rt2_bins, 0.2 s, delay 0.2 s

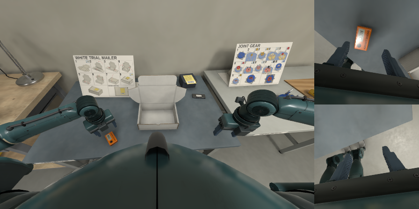R 306 -299 165, 1 0 -100, -8 -100 0, 68. L 355 258 105, 6 6 -100, 63 -78 0, 73. Base. Head 0 50. Camera 106 0 601, 64 0 -76, 0 -100 0

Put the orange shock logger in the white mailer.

0 128 128 128 129 128 128 97 128 128 128 128 128 128 86 128 128 128 128 128
